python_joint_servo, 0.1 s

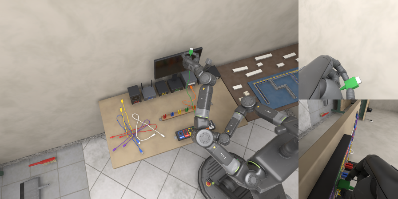R joints 76 -1 -107 104 -4 -80 30, 448 150 53, 86 -20 -47, 27 96 7, 5, tips 15 34 124, 15 63 125, 7 45 63, -10 43 56, -22 42 51. L joints 118 19 -81 62 48 -51 132, 733 60 562, 69 -70 -18, -71 -71 0, 8, tips 18 -30 107, 18 -61 109, 7 -45 63, -10 -43 56, -22 -42 51. Torso joints 248. Base. Camera 193 693 1461, 41 -25 -88, -57 -82 -4
right.servo_j([1.335, -0.019, -1.875, 1.810, -0.069, -1.401, 0.521])
right.gripper.move(0.005)
right.move_thumb(0.015, 0.034, 0.124)
right.move_index(0.015, 0.063, 0.125)
right.move_middle(0.007, 0.045, 0.063)
right.move_ring(-0.010, 0.043, 0.056)
right.move_little(-0.022, 0.042, 0.051)
left.servo_j([2.059, 0.333, -1.416, 1.081, 0.840, -0.886, 2.308])
left.gripper.move(0.008)
left.move_thumb(0.018, -0.030, 0.107)
left.move_index(0.018, -0.061, 0.109)
left.move_middle(0.007, -0.045, 0.063)
left.move_ring(-0.010, -0.043, 0.056)
left.move_little(-0.022, -0.042, 0.051)
torso.move(0.248)
base.move(0.000, 0.000, 0.000)

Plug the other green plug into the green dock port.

right.servo_j([1.324, -0.028, -1.879, 1.810, -0.074, -1.411, 0.524])
right.gripper.move(0.000)
right.move_thumb(0.025, 0.070, 0.104)
right.move_index(0.024, 0.024, 0.104)
right.move_little(-0.021, 0.041, 0.051)
left.servo_j([2.059, 0.332, -1.416, 1.079, 0.841, -0.885, 2.306])
left.gripper.move(0.000)
left.move_thumb(0.018, -0.043, 0.101)
left.move_index(0.021, -0.047, 0.101)
left.move_ring(-0.011, -0.042, 0.056)
